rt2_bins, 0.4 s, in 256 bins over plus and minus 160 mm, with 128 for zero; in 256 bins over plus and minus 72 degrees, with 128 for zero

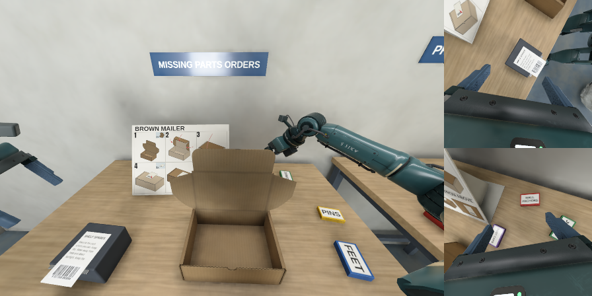R 577 -331 168, 54 25 -81, 34 -94 -6, 110. L 448 331 230, -2 -41 -91, -100 1 2, 110. Base. Camera 118 -22 489, 85 -21 -48, -24 -97 0

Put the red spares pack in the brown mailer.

0 188 122 88 123 131 113 0 128 128 128 128 128 128 0 128 128 128
